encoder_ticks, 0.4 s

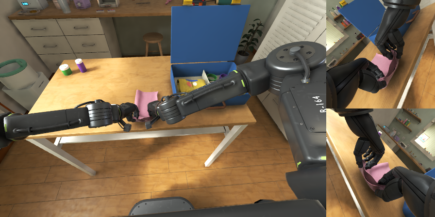R joints 96 24 -120 118 34 -55 97, 466 11 51, 5 8 -100, 91 40 8, 1, tips 13 34 103, 18 48 105, 4 49 105, -10 44 103, -23 46 92. L joints 74 51 -97 125 34 -54 65, 465 92 50, 6 -9 -99, -89 45 -10, 1, tips 13 -35 103, 18 -48 105, 3 -49 105, -11 -45 102, -24 -46 92. Torso joints 676. Base. Camera 129 -5 539, 62 -5 -79, -8 -100 0
3145,2323,685,3388,2437,1420,3147,1,13,34,103,18,48,105,4,49,105,-10,44,103,-23,46,92,2893,2633,947,3471,2434,1437,2789,1,13,-35,103,18,-48,105,3,-49,105,-11,-45,102,-24,-46,92,676,0,0,2048

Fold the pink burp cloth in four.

3204,2321,696,3320,2581,1487,3040,0,13,36,103,18,46,104,4,49,105,-10,44,102,-24,47,92,2968,2601,961,3394,2592,1442,2695,0,13,-37,103,18,-46,105,3,-48,105,-11,-44,102,-23,-46,92,676,0,0,2048
